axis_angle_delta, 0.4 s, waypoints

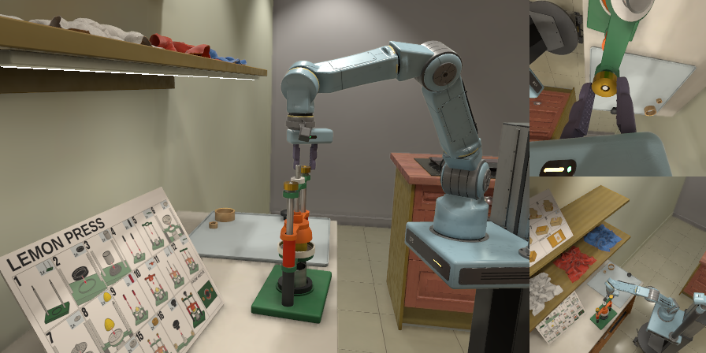R 588 191 303, 1 0 -100, 98 19 1, 29. Base. Camera 733 1178 495, -6 -97 -22, -100 6 1

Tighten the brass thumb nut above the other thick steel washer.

position: -0.2 -1.3 -0.1; rotation: 0.01 0.01 -1.00 50.9; gripper: 2.3
base: 0.0 0.0 0.0
